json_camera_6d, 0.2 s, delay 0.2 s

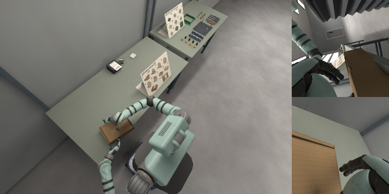R -306 223 1192, -7 41 91, -98 -18 1, 80, tips 14 -8 104, 18 85 105, 4 85 105. L -252 360 1107, -34 -47 81, -87 48 -9, 50, tips 13 -8 104, 17 -70 105, 4 -71 105. Base. Camera 2045, 11 -48 -87
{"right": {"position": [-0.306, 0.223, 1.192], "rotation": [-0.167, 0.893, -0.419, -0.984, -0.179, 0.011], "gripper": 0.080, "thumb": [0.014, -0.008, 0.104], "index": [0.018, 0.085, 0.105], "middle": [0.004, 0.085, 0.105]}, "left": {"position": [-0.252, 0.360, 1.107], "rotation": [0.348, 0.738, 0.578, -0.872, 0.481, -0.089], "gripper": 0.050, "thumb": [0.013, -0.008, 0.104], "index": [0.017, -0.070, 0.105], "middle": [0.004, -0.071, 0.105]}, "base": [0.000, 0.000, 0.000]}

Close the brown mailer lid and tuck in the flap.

{"right": {"position": [-0.308, 0.223, 1.198], "rotation": [-0.166, 0.894, -0.416, -0.983, -0.183, -0.001], "gripper": 0.065, "thumb": [0.010, 0.006, 0.106], "index": [0.018, 0.085, 0.105], "middle": [0.004, 0.085, 0.105]}, "left": {"position": [-0.252, 0.360, 1.107], "rotation": [0.347, 0.738, 0.579, -0.873, 0.479, -0.087], "gripper": 0.050, "thumb": [0.013, -0.008, 0.104], "index": [0.017, -0.070, 0.105], "middle": [0.004, -0.070, 0.105]}, "base": [0.000, 0.000, 0.000]}
